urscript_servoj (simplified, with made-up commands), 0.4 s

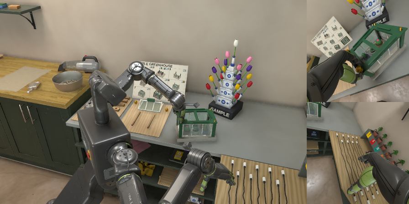R joints 90 105 -62 127 -88 78 -156, 333 -419 254, 0 0 -100, 100 0 0, 96, tips 15 -12 123, 21 106 124, 4 106 125, -13 107 122, -28 104 102. L joints 117 18 -118 97 83 -90 125, 517 115 167, 0 0 -100, -64 -77 0, 19, tips 16 -29 124, 24 -63 126, 7 -63 125, -10 -40 66, -21 -39 59. Torso joints 367. Base. Camera -181 -924 1065, 38 76 -53, 89 -45 -1
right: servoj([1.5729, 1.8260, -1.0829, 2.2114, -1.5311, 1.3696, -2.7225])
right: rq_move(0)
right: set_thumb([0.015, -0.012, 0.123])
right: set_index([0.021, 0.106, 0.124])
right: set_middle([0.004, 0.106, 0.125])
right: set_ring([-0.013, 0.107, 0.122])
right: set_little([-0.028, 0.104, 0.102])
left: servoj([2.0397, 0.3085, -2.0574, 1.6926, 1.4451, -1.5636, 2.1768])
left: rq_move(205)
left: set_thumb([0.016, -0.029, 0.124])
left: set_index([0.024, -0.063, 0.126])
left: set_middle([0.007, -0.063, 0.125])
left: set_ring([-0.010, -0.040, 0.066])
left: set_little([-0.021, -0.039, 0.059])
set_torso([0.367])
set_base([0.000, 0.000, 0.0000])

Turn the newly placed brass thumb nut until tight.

right: servoj([1.5736, 1.8253, -1.0816, 2.2084, -1.5300, 1.3714, -2.7247])
left: servoj([2.0688, 0.5973, -2.0652, 1.9204, 1.2219, -1.0809, 1.4455])
left: rq_move(247)
left: set_thumb([0.016, -0.035, 0.123])
left: set_index([0.023, -0.060, 0.125])
left: set_middle([0.007, -0.060, 0.125])
left: set_ring([-0.010, -0.040, 0.061])
left: set_little([-0.020, -0.039, 0.056])
set_torso([0.366])
